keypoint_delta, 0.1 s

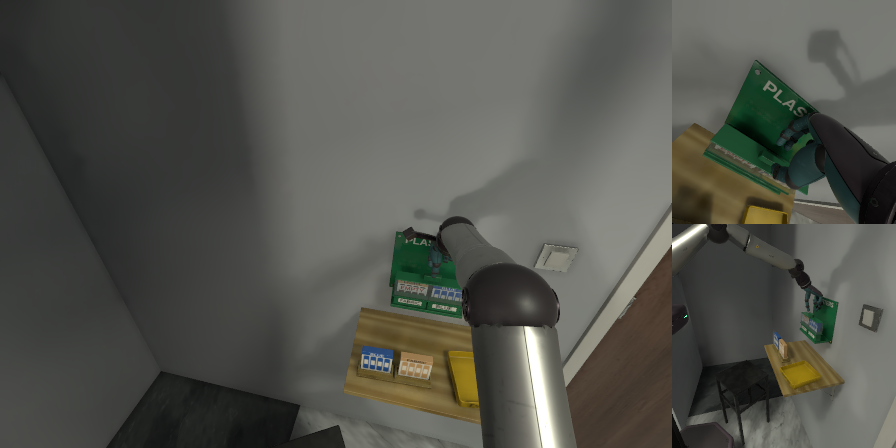R 281 634 697, 0 100 0, 23 0 97, 28, tips 15 25 124, 24 68 126, 6 69 125, -10 40 66, -21 39 60. Base. Camera 1787, 0 57 82, 100 0 0

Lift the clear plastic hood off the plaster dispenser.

R499508499500500495502500504t500500500i500500500m500500500r500500500l501500499 B500500500
